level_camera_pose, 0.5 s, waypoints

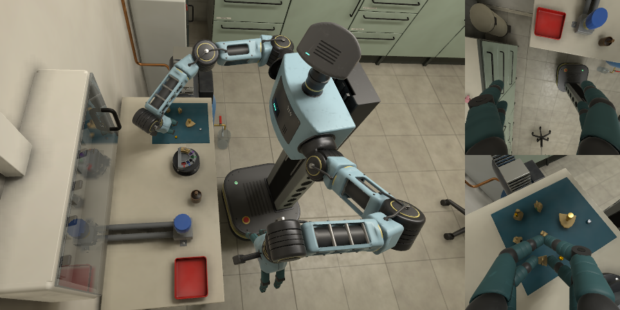R -141 1071 691, 23 83 51, 91 1 -42, 0, tips 19 -4 131, 19 8 131, -19 14 131, -19 -14 131. L 169 794 125, 0 100 0, -24 0 97, 112, tips 19 66 131, 19 -66 131, -19 -66 131, -19 66 131. Base. Camera 1133, 10 88 46, 99 -12 0
R465768423523583551591501458000t500500500i500500500m500500500r500500500 L542699281500600500476500597112t500500500i500500500m500500500r500500500 B500500500

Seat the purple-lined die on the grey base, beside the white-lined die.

R475753409491583555599501515000t500503499i500496498m500495498r500505498
